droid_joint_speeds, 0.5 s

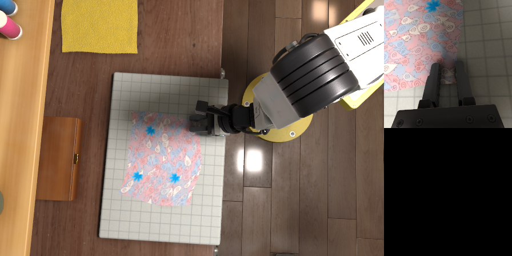R joints 11 46 141 -153 57 7, 448 -140 33, 58 -50 -64, -68 -73 -4, 19. Camera 533 -66 896, -8 -8 -99, -74 67 1

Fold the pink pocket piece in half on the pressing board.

[-0.04, 0.00, -0.01, 0.03, -0.01, 0.00, 0.88]
